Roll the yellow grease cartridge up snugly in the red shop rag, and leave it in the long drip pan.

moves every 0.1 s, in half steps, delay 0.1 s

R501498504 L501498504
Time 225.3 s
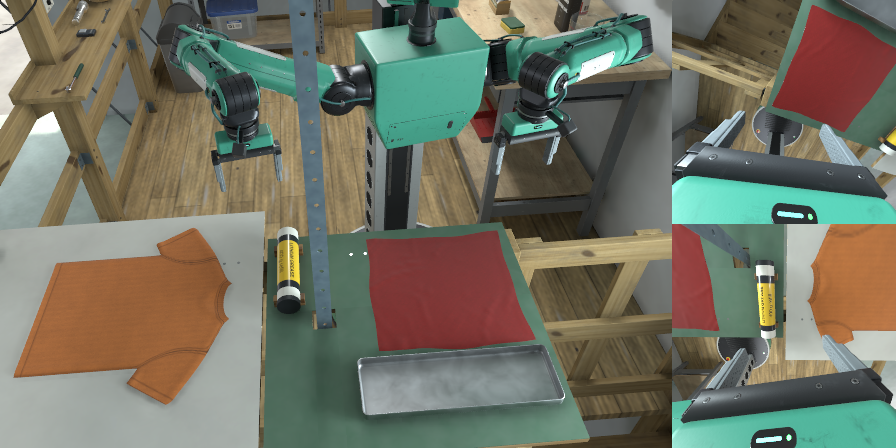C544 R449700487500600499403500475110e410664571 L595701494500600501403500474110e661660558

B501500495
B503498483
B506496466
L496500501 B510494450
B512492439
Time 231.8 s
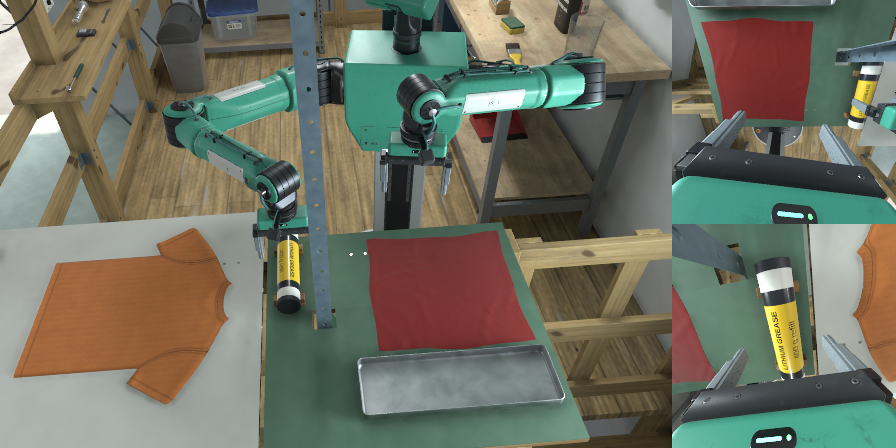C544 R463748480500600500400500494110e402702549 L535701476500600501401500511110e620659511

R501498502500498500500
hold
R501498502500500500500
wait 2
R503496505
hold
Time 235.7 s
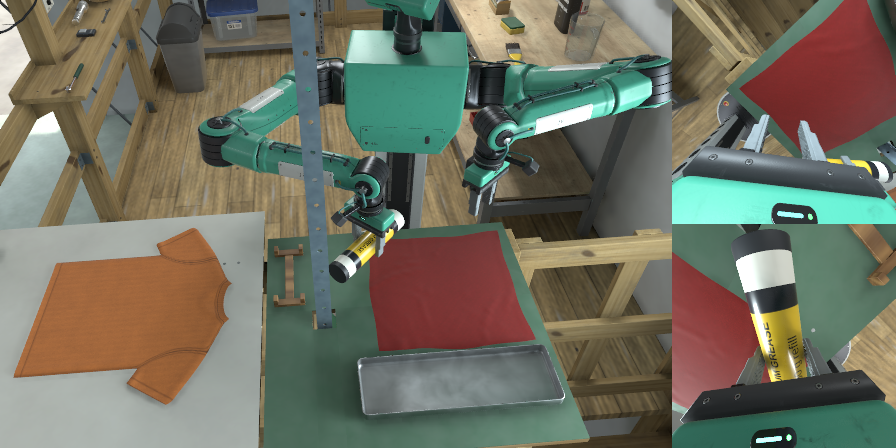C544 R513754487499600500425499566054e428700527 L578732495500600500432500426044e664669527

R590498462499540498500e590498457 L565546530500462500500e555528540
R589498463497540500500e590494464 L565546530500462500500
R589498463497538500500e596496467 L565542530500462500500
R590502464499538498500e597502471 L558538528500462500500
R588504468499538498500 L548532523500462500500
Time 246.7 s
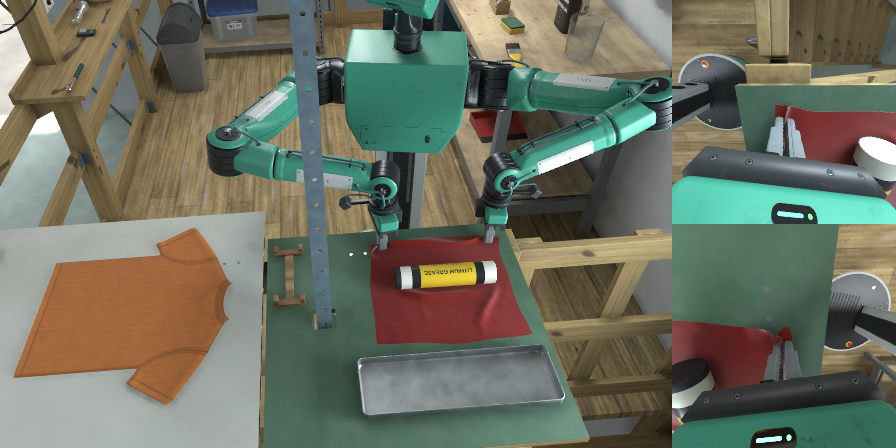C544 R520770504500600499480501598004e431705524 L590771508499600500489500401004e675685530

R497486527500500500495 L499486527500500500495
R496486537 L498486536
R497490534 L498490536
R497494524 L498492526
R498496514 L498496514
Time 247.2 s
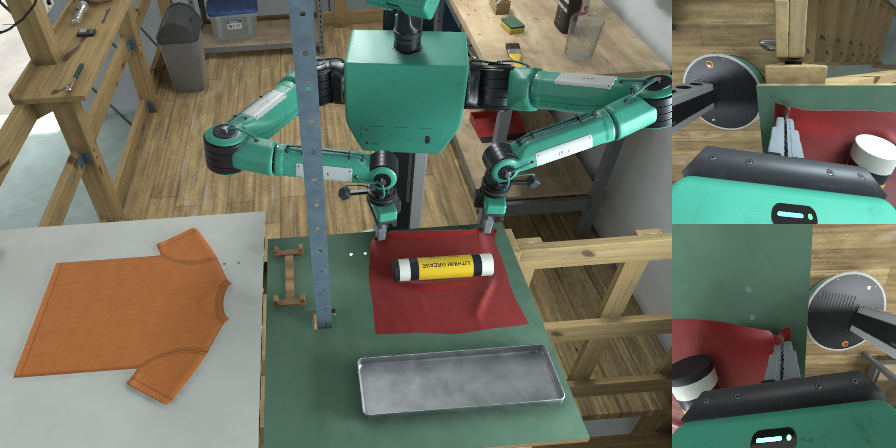C544 R520767511500600499480501598002e429704525 L590768515499600500489499401002e677685532

hold
hold
hold
hold
hold
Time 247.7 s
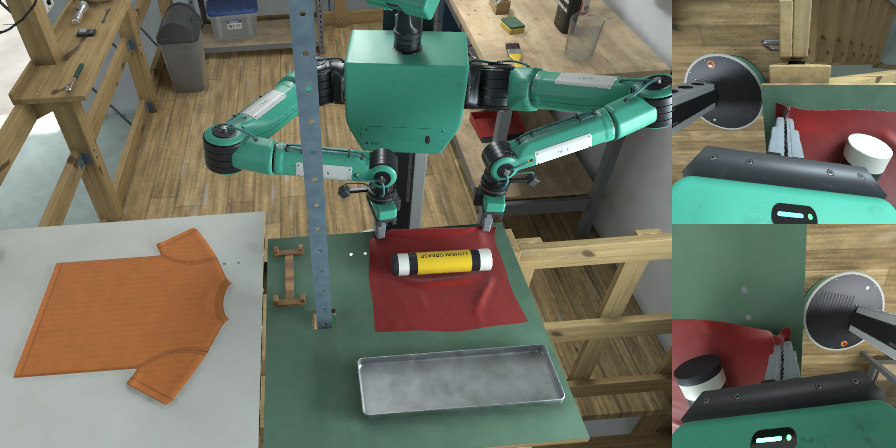C544 R520767512500600500480500598002e429704525 L590768516499600500489500401002e677685532

R498500501
hold
R500500503
R500500503
hold
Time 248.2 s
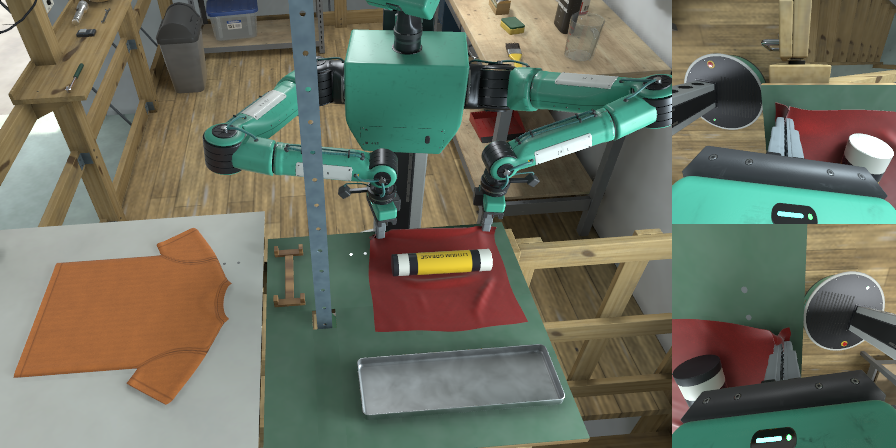C544 R520767512500600500480500598002e429704525 L590768516499600500489500401002e677685532

R498496501 L500496500
R498484494 L500480493
R500466486 L499460484e497480507
R500448476 L499440474e497472509
R500436468 L502428464500500497500e496472508
R500436458506500501500 L501430453506500498500e490478500
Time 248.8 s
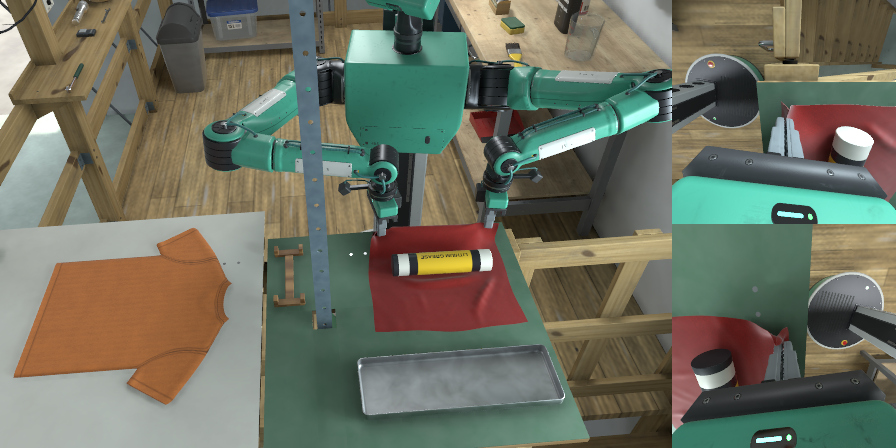C544 R520761508500600500480500598002e430701525 L590761512499600500489500401002e677681534

R501444448509500503500 L500440441510500498500e479480488
R503458437512500504500 L500454427513500498500e472484478
R504470432514500502500 L502470418513500498500e467490470
R503484427514500502500 L502488416513500498500e461498461
R503498427512502504500 L502504418513500498500
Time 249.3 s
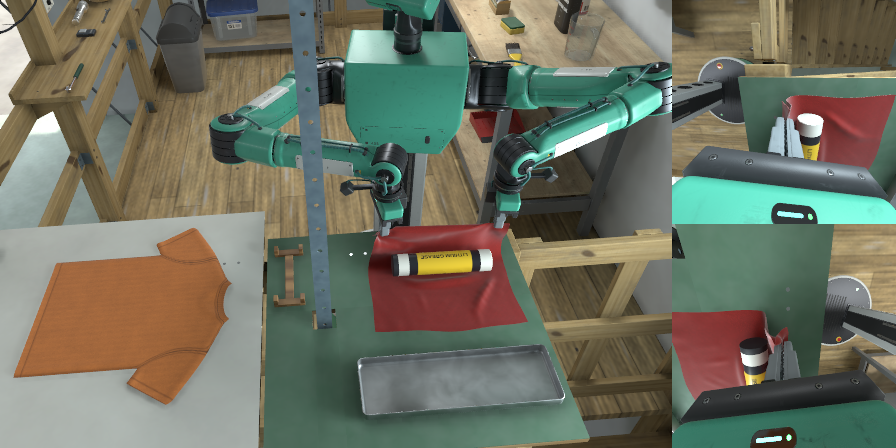C544 R521748494498600509480491597002e436696523 L590747495501600509489509401002e672676531

R501518431513502505500 L502528426513500498500
R501534438512500504500 L500548437513500498500
R502542457512500504500 L500554461513502498500
R500540478512500504518 L499550484510502498518
R498524494 L499528498506500498500
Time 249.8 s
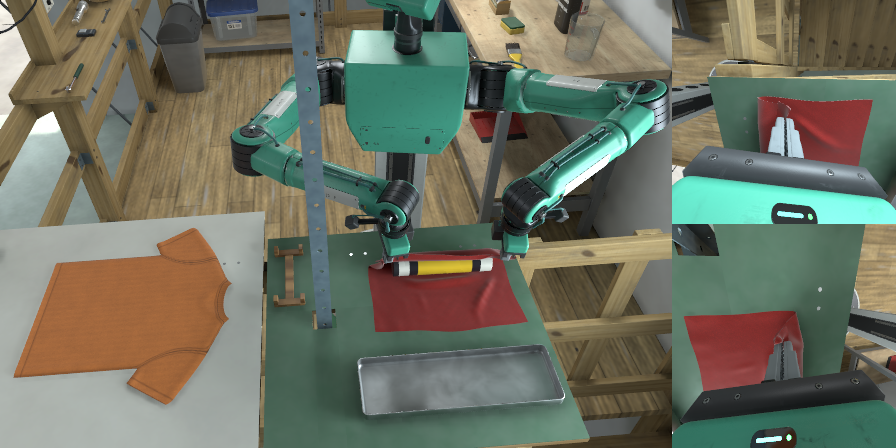C544 R522753476495597522481477596002e448700517 L591755477502597523489523403002e662681520

R498506501502500499500 L500508503
Re506494498
R498496501 L498496504497500502500e500500500
R500484497494504495500 L499486498493494515500e520500515
R505470497489508491500 L497472495489490527500
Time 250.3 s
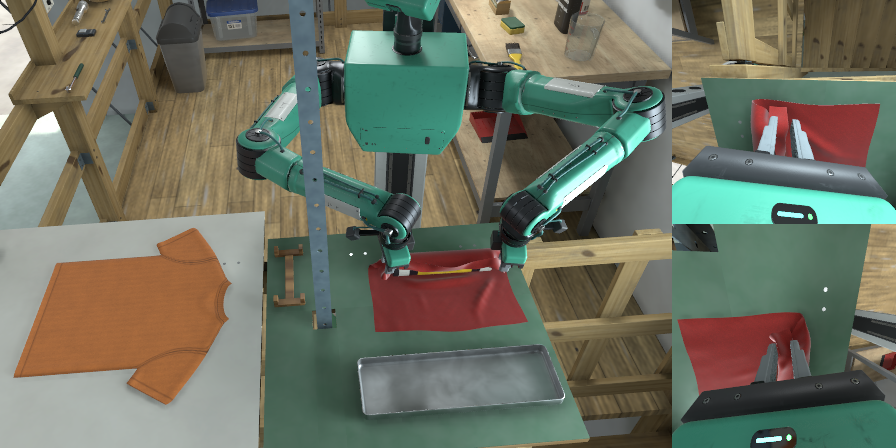C544 R522756475495597525481474595020e450701516 L591759477502597525489525404020e661683519

R520462508486510488500 L492458496490488534500
R540462523488510486500 L483448500488488535500
R551476535488510486500 L467458508488488535500
R554490543488510486500 L454474518488488535500
R553502548488510486500 L446492523488486535500
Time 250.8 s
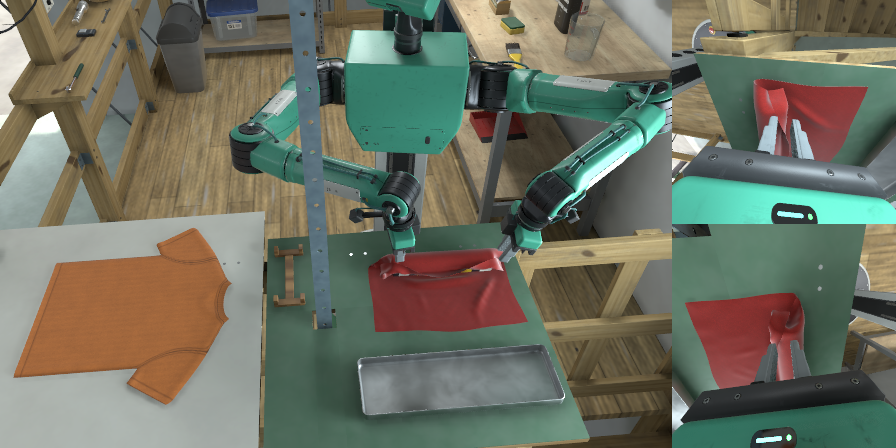C544 R529749478507599515487486598020e446698518 L588750476473595514494513401020e673686528

R549506546488510486500 L447504525488486535500e528524522
R540514536487510485500 L460516520488488535500
R526520523488510486500 L478520513488488532500
R511516512493506493500 L490514507492492520500
L497506502
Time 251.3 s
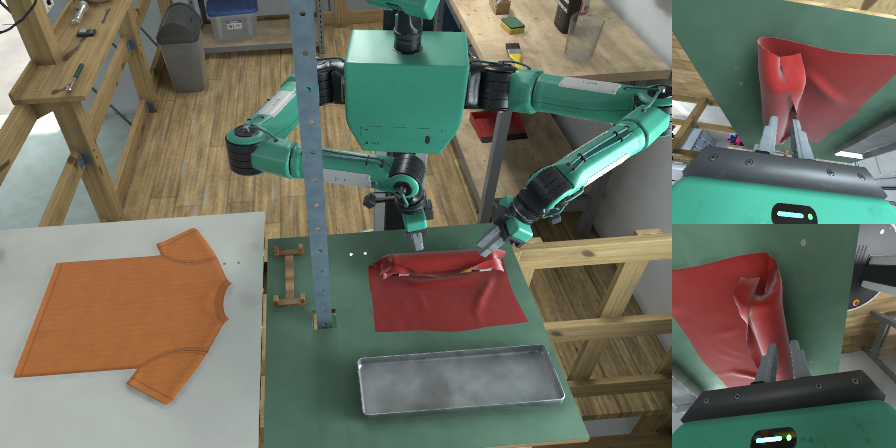C544 R541752487519598502495499600020e444701519 L577751480444583499503501400020e682694535

R497500502499500498500
hold
hold
R499514508 L499496508
R499530508 L498496511
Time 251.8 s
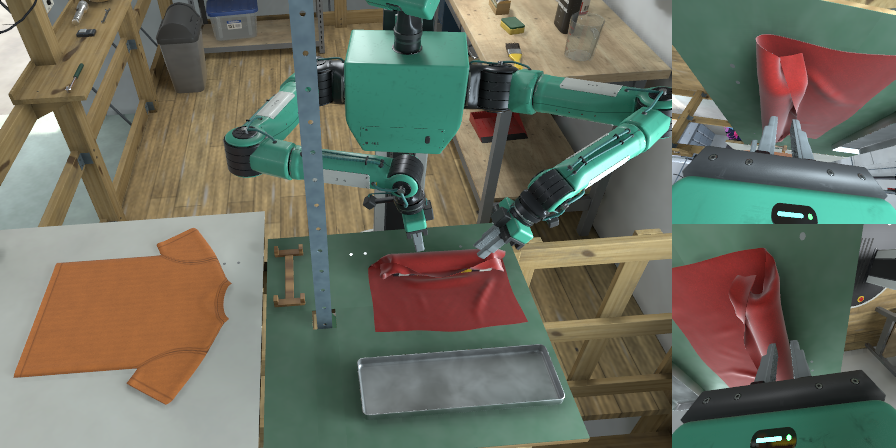C544 R541753488521598501496500600020e443701519 L577752480441581497505500400020e683695537

R500526486
R499508457
R502510443
R502510440
R502510443e529508489 L498506501
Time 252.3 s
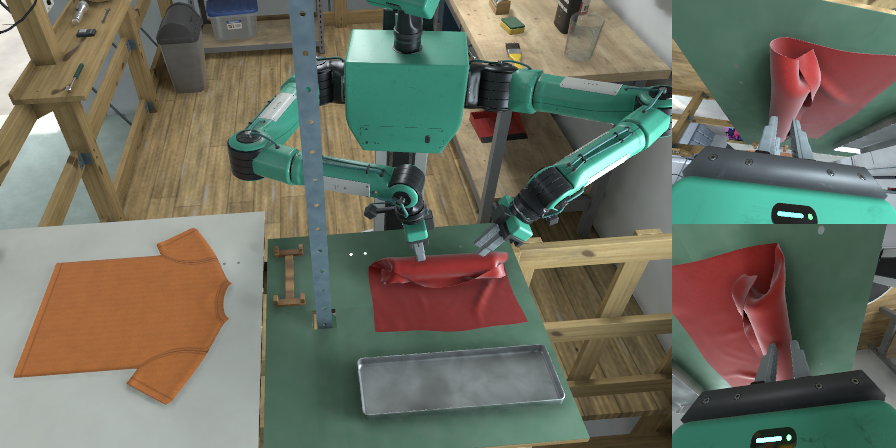C544 R542756481521598500496501600020e445704518 L577752482441581497505500400020e683695537

R500508444e534502489 L498512501
R502508443 L499518491
R502508443 L500522476e487504482
R502498450 L499514457
R499486464 L499504450
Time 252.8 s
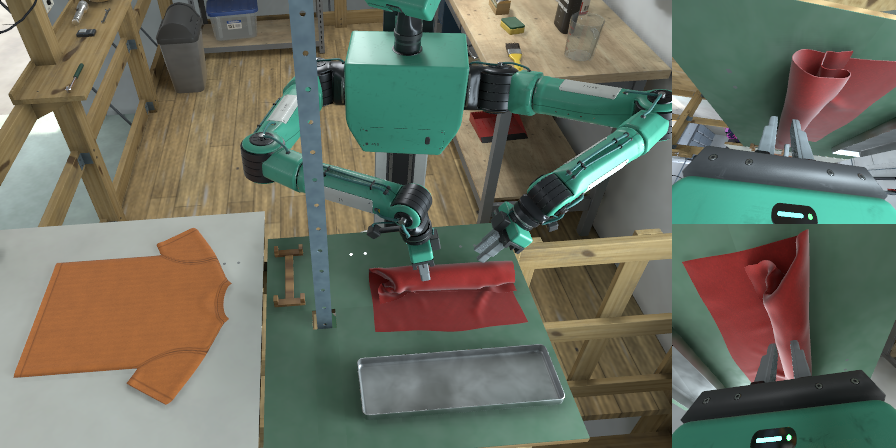C544 R542755466521598501496500600020e453704515 L577756479441581497505500400020e682697535

R498480497 L499502447500500500500
R497480527 L500504444
R496494537 L499504442
R497508531 L500502444e471500469
R497520507 L499504442
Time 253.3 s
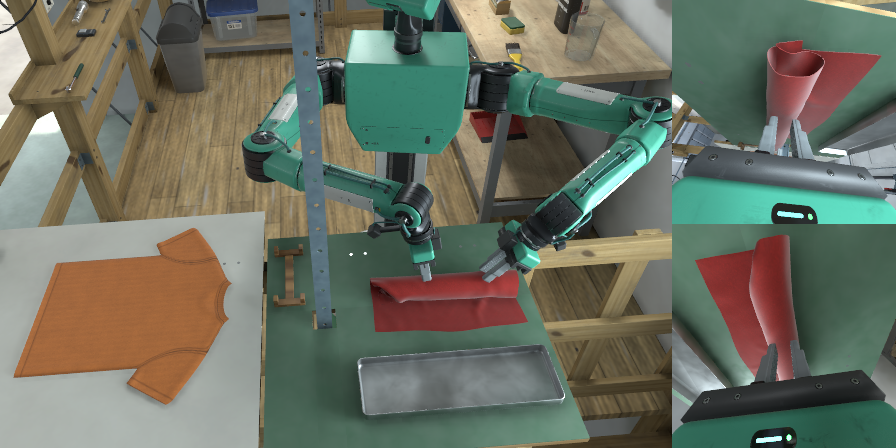C544 R542753466521598500496500600020e453703515 L577756464441581497504500400020e677697528

R499522481 L500502444
R501516460 L498490452
R502510450 L500476466
R501510446 L498474497
R503512444 L498484526
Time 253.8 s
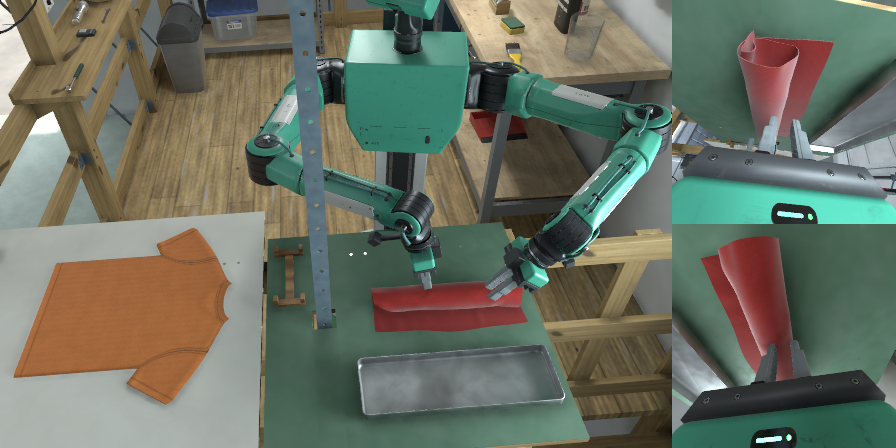C544 R543755460521598500496501600020e456705514 L578754451441581498504500400020e670697522

R503512444 L498498536
R503510444 L499508530
R502510443 L497518507e499504498
R502510443 L499524481e484506484
R500498451500500500500 L499516460e476510476
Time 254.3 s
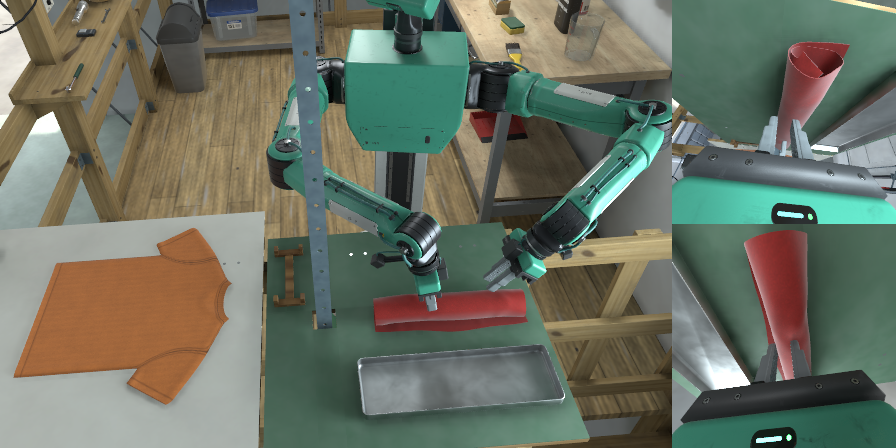C544 R543755444521598501496500600020e469706512 L578755456441581497505499400020e673697525

R500486466 L501504448e471510472
R499472498498500504500 L500504444e462506466
R494464533 L498504445
R483460566499500506500e437472507 L498504445
R476464588499500506500e422470511 L498502445
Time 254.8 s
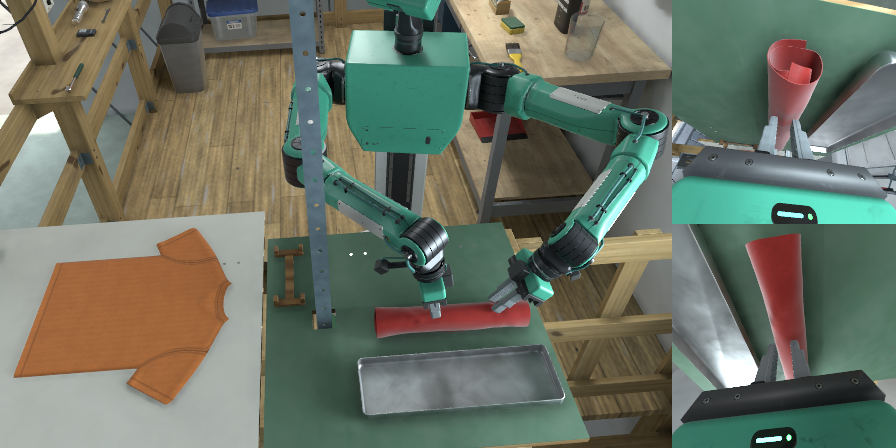C544 R544751440519598501496500600020e474704512 L578756442441581497505500400020e666698518

R470472597499500506500e418472516 L498504445
R464484598501500504500 L499502447500500500500
R461486598502500506500 L499486467
R459490599502500506500 L494472492498498497540
R462490602502500506500 L479466512489498488540
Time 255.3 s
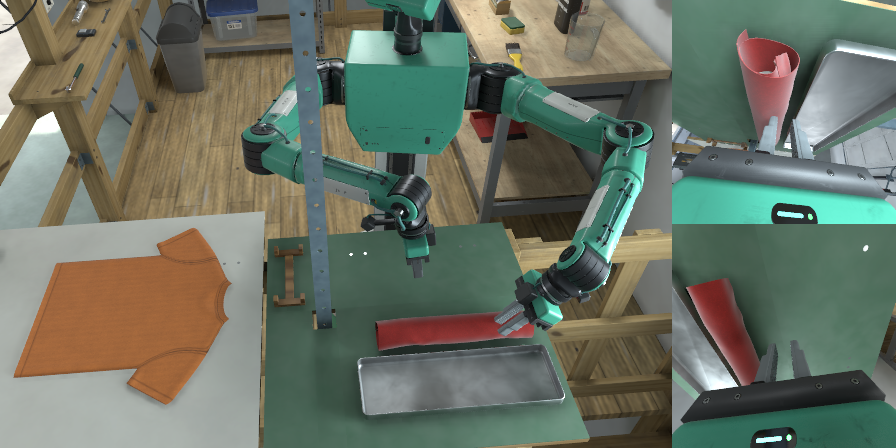C544 R536745463514599500496501600020e452697516 L579756429441581498504501400020e657700511

R459490602501500504500e438488526 L458476524482496478540
R457492599501500504500e443484527 L443488527478496472535
R451492595502500506500 L439498528477494470500
R441492587502500506500 L447504525477494470500
R431490580502500506500 L457506523478494472500e450442491
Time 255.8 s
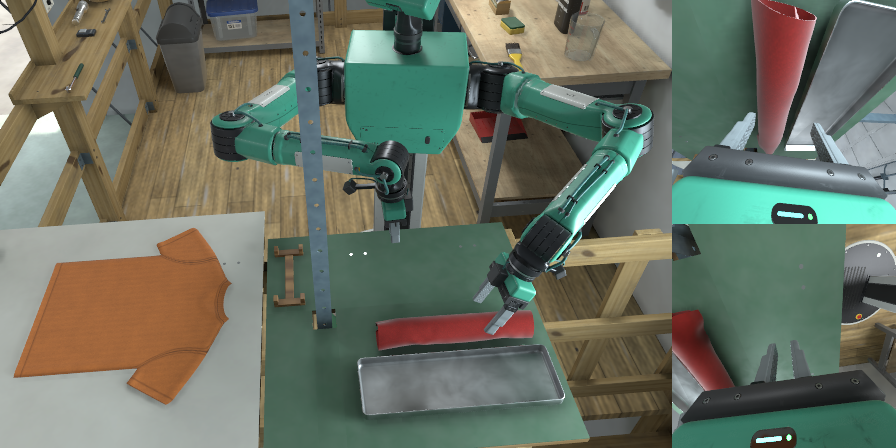C544 R525743489509600499496501600020e435693524 L568751433458589483506484401082e653688512

R419490569502500506500 L468504517478496472500
R414488558502500506500 L478500510479496473500
R418490547502500506500 L489498505487496482500
R431492538502500506500
R449494528500500507500 L504500502499500498500
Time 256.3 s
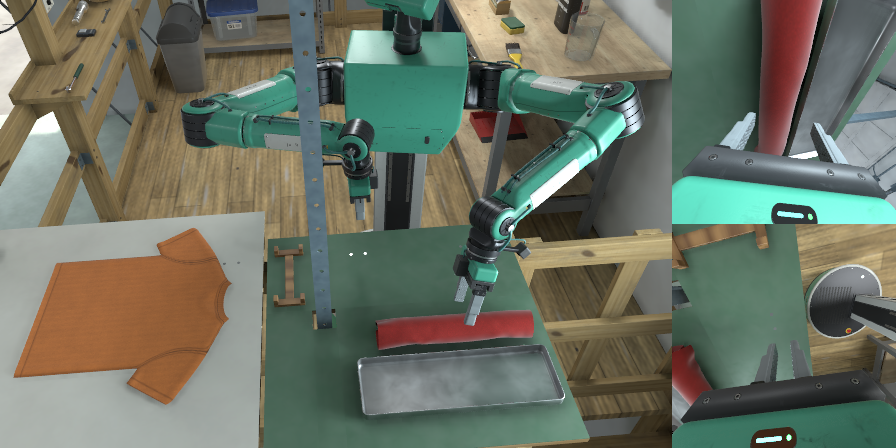C544 R505741506504600500496501600020e416692536 L560752437480592466504466406082e642675511

R465494520500500507500
R482496513
R493498507
hold
hold
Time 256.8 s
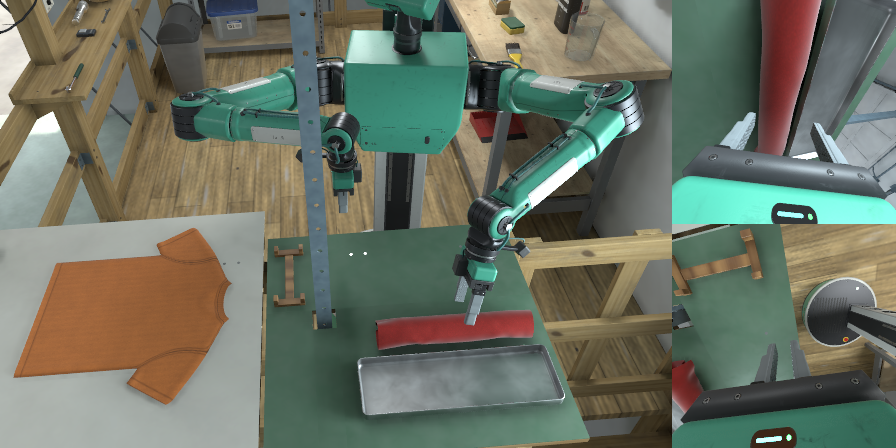C544 R496741510500600500496500600020e410692542 L561753437481592465504465406082e642675511

R501498502
hold
R501498502 L501498502
R503498500
hold
R501498502
L501498502
hold
L496512505
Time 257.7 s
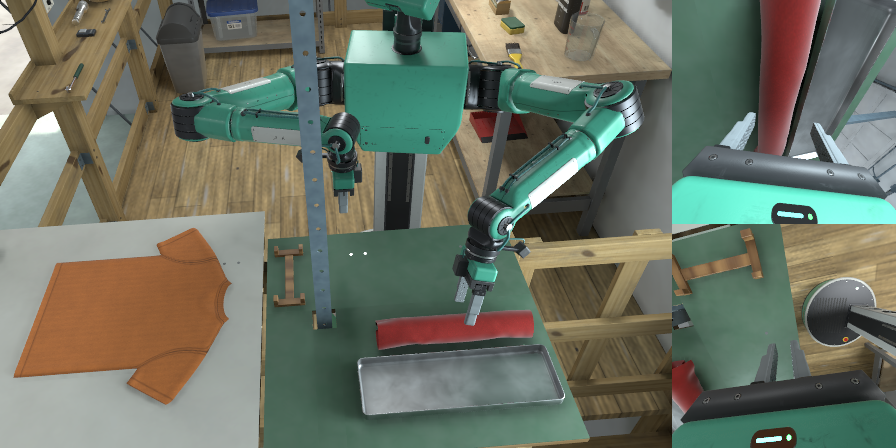C544 R497741510500600500496500600020e411692542 L561753436481592465504465406082e642675511

L484538509500498500500
L477556506500496500500
L480560492e466528475
L488544486e475524481
L495522493e486514490
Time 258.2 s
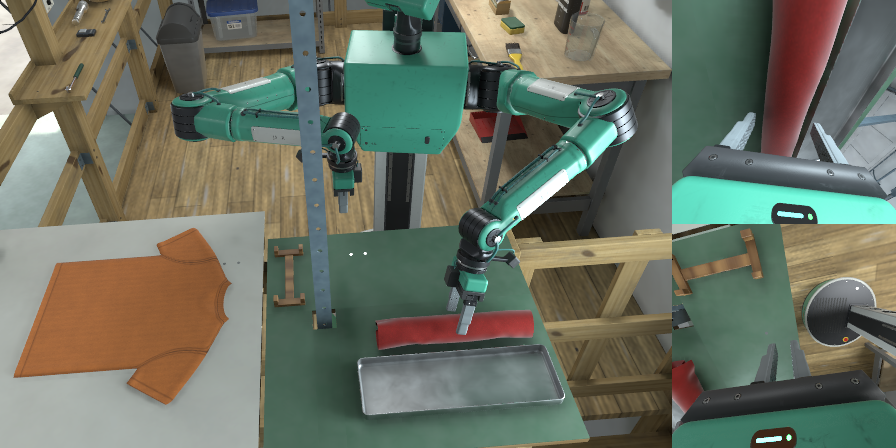C544 R497741510500600500496500600020e411692542 L557763436481592465506466406082e638679507

hold
hold
L501496502500500500460
L501498502500500500460
L501500502500500500460
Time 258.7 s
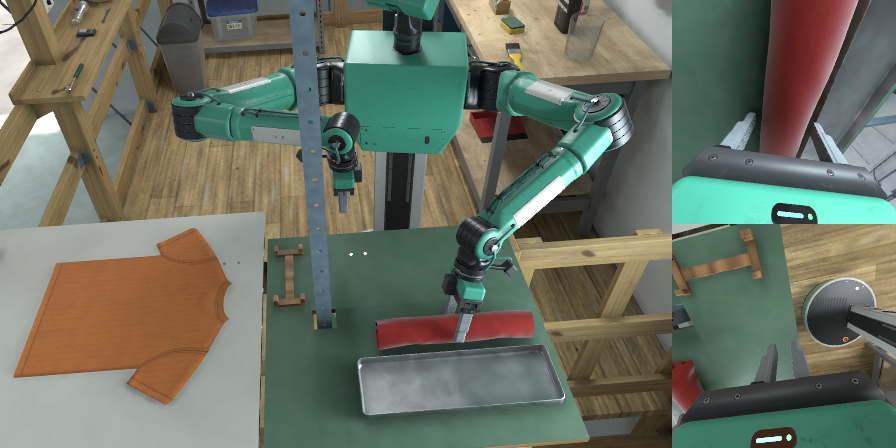C544 R497740510500600500496500600020e411692542 L557766435481592465506465406072e637680506

L500500503500500500490
L500500503500500500490
L500500503500500500490
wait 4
L500482503
L501460502
L499434491
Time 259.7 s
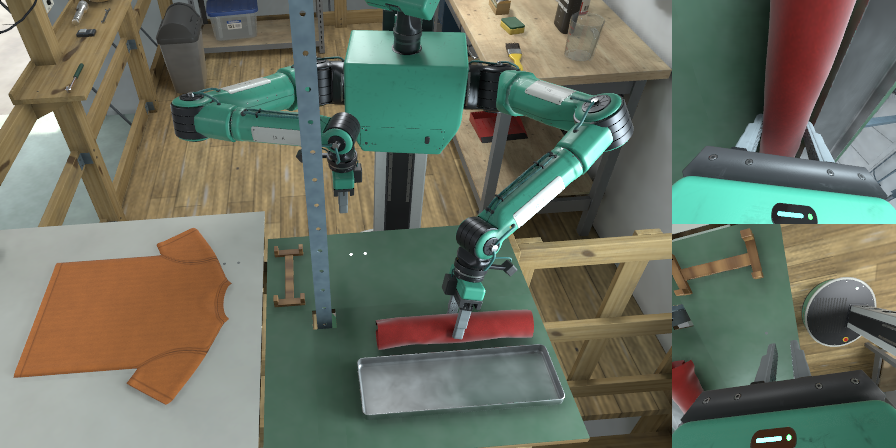C544 R497741510500600500496500600020e411692542 L557765435482592465506466406057e637680506

L499422481e490480502
L496436456e475494493
L496464435e460512481
L494486421500498500500
L492492418
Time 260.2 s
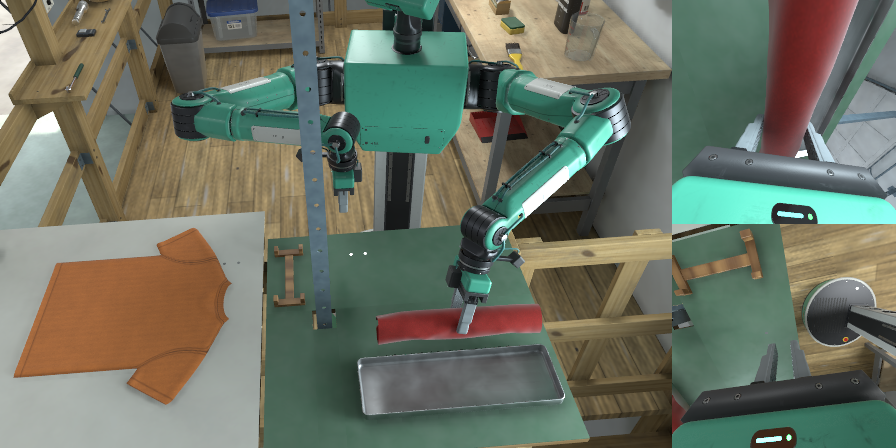C544 R497740510500600500496500600020e411692542 L556751426481592465506466406057e633678506

L493496420
L493500424
L494512443
L498522465
L501516487
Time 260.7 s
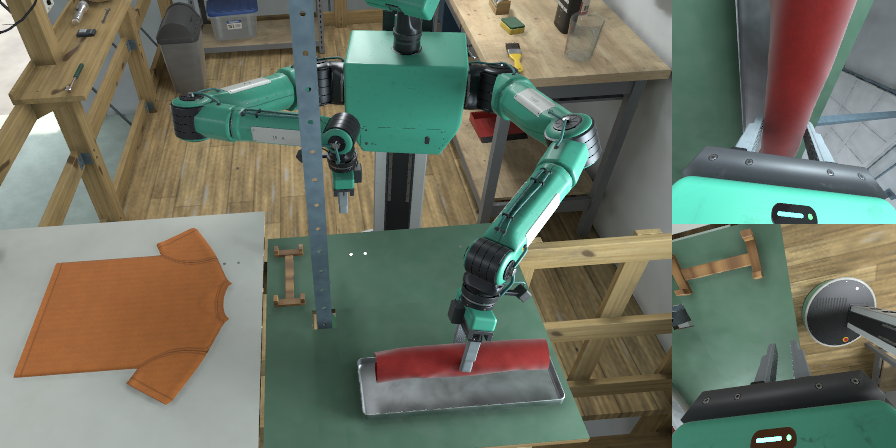C544 R497741510500600500496500600020e411692542 L554753406482592466506466406057e619688500

L502502499
hold
hold
hold
hold
